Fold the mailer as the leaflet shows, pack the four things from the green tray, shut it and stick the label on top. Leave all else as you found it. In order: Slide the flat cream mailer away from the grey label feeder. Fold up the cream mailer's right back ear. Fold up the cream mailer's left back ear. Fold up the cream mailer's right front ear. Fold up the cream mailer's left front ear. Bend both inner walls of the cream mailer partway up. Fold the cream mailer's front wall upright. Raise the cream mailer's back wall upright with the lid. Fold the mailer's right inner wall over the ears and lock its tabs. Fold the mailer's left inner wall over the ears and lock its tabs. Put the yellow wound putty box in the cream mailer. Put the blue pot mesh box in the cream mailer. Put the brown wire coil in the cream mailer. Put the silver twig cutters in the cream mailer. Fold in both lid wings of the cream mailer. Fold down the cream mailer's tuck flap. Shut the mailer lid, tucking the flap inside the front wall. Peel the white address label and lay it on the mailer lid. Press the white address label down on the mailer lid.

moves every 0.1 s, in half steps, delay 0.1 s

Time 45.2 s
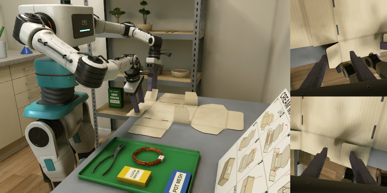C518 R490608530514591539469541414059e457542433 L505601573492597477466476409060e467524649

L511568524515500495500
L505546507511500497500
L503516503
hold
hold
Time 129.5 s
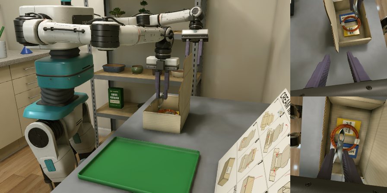C518 R516587502499600500595501470022e468515441 L555560547488588454405503530046e494511607

R518556549
R510570522e503530527
R503570506
R501556499
R499540499501498499512
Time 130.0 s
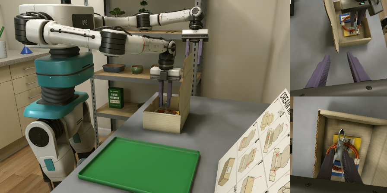C518 R519602511499600500595501470022e471522455 L555560546488588454405503530046e494510607

R501520499
hold
hold
hold
hold
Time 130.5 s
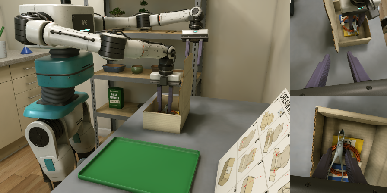C518 R519606511500600501596500470034e471526455 L555560547488588454405503530046e494510607

R500456500
R499414499499500499511
R494400486e502444477
R488412468
R483428444
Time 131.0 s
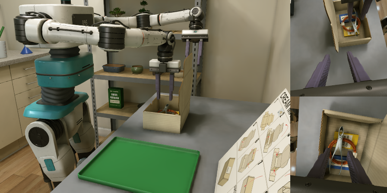C518 R518589509501600500595499470045e471518452 L555560547488588454405503530046e494510607

R475444423
R470452414
R470454414e462476425
R472454415e457470429
R476452413e456474436
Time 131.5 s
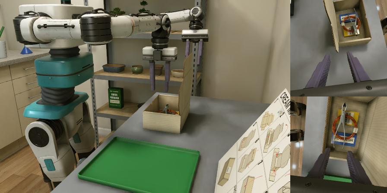C518 R511574488501600500595499470045e463510432 L555560546488588454405503530046e494510607

R490450416499500499500
R510446423
R542446441
R570450458
R586454470
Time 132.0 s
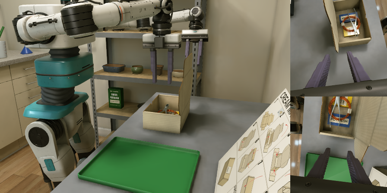C518 R515560468502600500595498470045e455504421 L554560546488588454405503530046e494510607

R582460477499500499500
R552476487
R520492496
hold
hold
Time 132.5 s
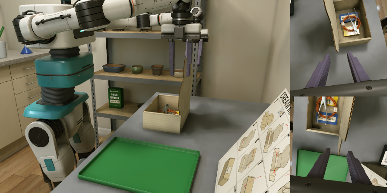C518 R529553464502600500595499470045e462500431 L555560547488588454405503530046e494510607

hold
hold
R500540500500502500490e498512493 L496536480500500500489
R499578499500502500470 L491568462500500500469
R499586499 L489576458
R501568499 L491558468
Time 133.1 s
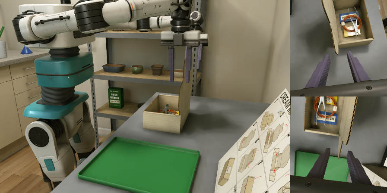C518 R529561464502600500595498470045e461503430 L554567543488588454405503530043e494514607

R500536500 L493532483
R500510500 L498510496
R500500500
R500500500500500500485 L500500500500502500485
hold
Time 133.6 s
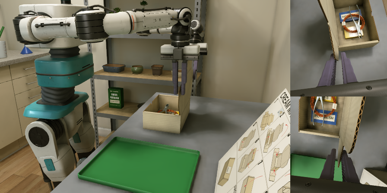C518 R529570464502600500595498470015e461508429 L552575538488588454405503530015e494518605

L500498500500500500500
hold
R499500501500502500500 L500500500500498500500
R496500502500516500500 L494500500499484499500
R490500505500530500500 L486500501499470499500
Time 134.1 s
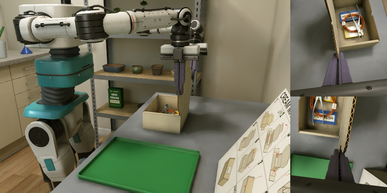C518 R529570464502600500595498469002e461508429 L552575538488588454405503530002e494518605

R489500506500536500500 L480500501499464499500
R490500508500538500500 L479500500497464500500e479494559
R490500508500538500500 L479500500497464500500
R489500509500538500500 L480500498497464500500
R489502509501536499500 L480502498497464500500
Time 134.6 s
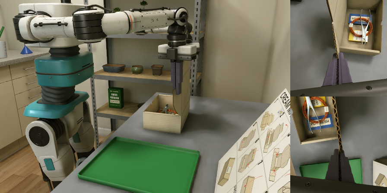C518 R526570465504600499580497441002e460508427 L548575539505587452400504498002e489518622

R489502509501536499500 L480502495496464499500
R491500510501538499500e496494496 L478502494496464499500
R489500512501538496500 L480502493496466499500e488490522
R489502512501536496500 L480502493496466499500e491490516
R491502513501536496500 L480502493494464497500
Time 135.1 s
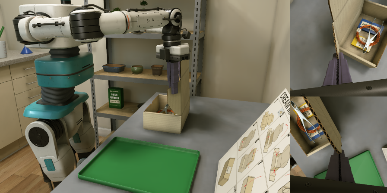C518 R523571467507600498555495417002e458508425 L543576538523586454407505464002e484517631

R491502513503536494500 L480504493494464497500
R491502513503536494500 L481504491493466496500
R491504513502536491500 L482506490491466495500
R491506513504536490500 L481508488491466495500
R491504513504536490500 L481508488490466493500
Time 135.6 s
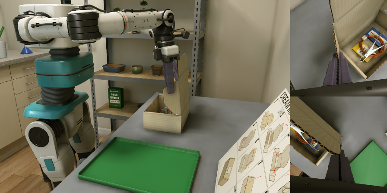C518 R521571471512599496524493403002e457508423 L537577536542582461425507434002e483517633

R491504513504536490500 L481508488491466495500
R491506513505534488500 L482508490490466493500
R491506513504534487500e495498493 L484510488488468492500
R491508513503534484500e495498493 L485510487487468491500
R491508513506532484500 L485512487484468491500
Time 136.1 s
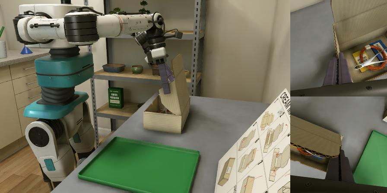C518 R519573474521598494494495400002e455509421 L533579533558575469448505415002e485524628

R491510513505532483500 L485514487484468491500
R491510513506530481500 L485514489485470489500e511536464
R488514511502522477500 L487518494485478484500
R483520509496514472500e497510494 L486524498485488475500
R479524508493508469500 L487528502486494471500
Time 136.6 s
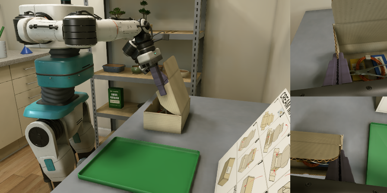C518 R516576478538592488464503407002e454512420 L529582529576561479476497403002e488534618

R479522508493504469500 L486526504489498471500
R488514505495502482500 L492518503493500483500
R496504502
L500502500
hold
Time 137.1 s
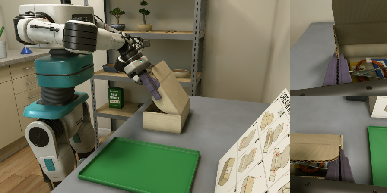C518 R512580480556581482461506408002e454515420 L526587530587543477478493403002e484544617

R500500500500500500523
hold
hold
hold
hold
hold
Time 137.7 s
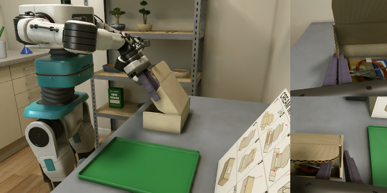C518 R512580479556581482462506408025e454515420 L526587530587543477478493403002e484544617

R497494500
R478466504499498501500
R458438505497492503500
R464446492495482506500
R482472473489472509500e461468462
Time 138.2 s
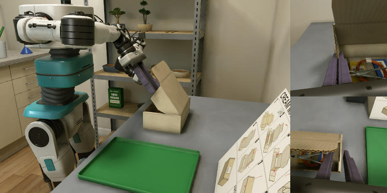C518 R506571480556581484466504406025e453511419 L526587530587543477478494403002e484544617

R493486464488468511500
R494488465488468511525
R497486470488468511500
R503482476486466512500
R509480481486466512500
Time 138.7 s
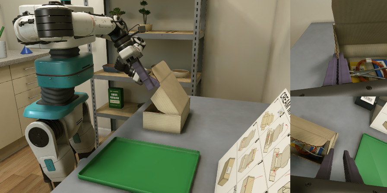C518 R504567471552585490495491400025e442506409 L526587530587543477478494403002e484544617

R512478487488468511500
R517474491488468511500
R520472496488468511500
R520474499488466511500
R521476500486466512500
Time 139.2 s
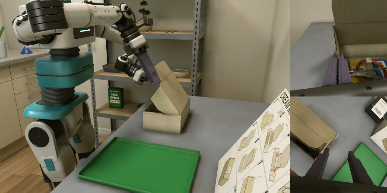C518 R508560469545589495528481406050e439502407 L526587530587543477478494403002e484544617

R520476505488468511500e516476518
R519478512488468511500
R521482522488466511500
R521488533488466511500
R522492544486468509500
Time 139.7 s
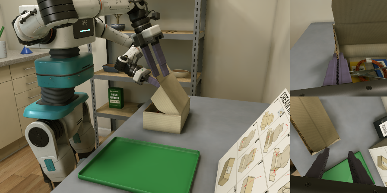C518 R513555471537593497555476420050e444497412 L526587530587543477478494403002e484544617

R521494554486468509500
R520496558488468511500
R521498560488468511500
R521498560488466511500 L500502500499500501500
R523496558489466509500
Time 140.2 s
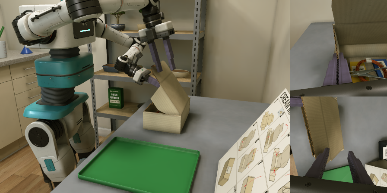C518 R519553487527596496581475447050e457494427 L526587530587543477478494403002e484544617

R521498557489468509500e534488566
R517500556489470509500
R489516542493482505500
R464536524497494500500
R464550510
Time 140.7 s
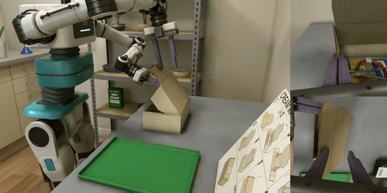C518 R520555501521597493593478470049e465492442 L526587530587543477477493403002e484544617

R472564507
R496572499
R515570492501500501479
R524554489
R522538490e503512503
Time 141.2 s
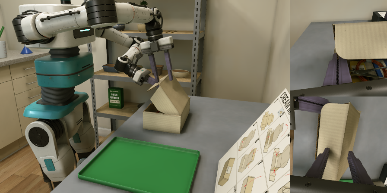C518 R518569502521598494593478471050e466499441 L526588530587543477477493403002e484544617

R515522492
hold
hold
hold
hold
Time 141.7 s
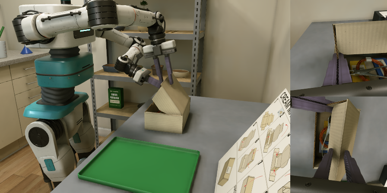C518 R520572501521597494593478471030e467500441 L527588530587544478478494403002e484544617

hold
L499498499497502500520
hold
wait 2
L500502500
hold
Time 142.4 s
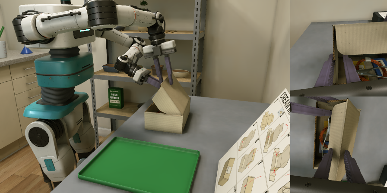C518 R520572501521597494593478471030e467501441 L526587530587543477478493403022e484544617

L479492505
L443472516e497500506
L436464526506506503500e498484523
L465470533513516506500
R500512497497502494500 L498482536519524509500
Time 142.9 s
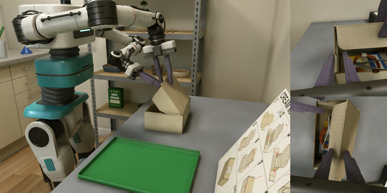C518 R520572501521597494593478471030e467501441 L516581534585545475474495404022e483543620

R492520500493502483500 L514488535522528509500
R486526501492502476500 L521492533522528512500
R485528502493502475500 L521492533522528512500
R486528501493502475500 L523492534522528512500
R486528501492502476500 L522494536522528512500
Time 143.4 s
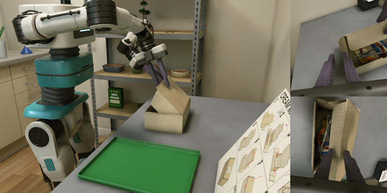C518 R517576502538592488587460472030e466501440 L520578543572559465450510414022e477526639

R486528501492502476500 L522492536520528510500
R487530502490500475500 L522492536520528510500
R489530501492500474500 L520492534522528512500
R489528501493502475500 L520492534522528512500e482460514
R490528502492502476500 L520492534520530510500e486462509
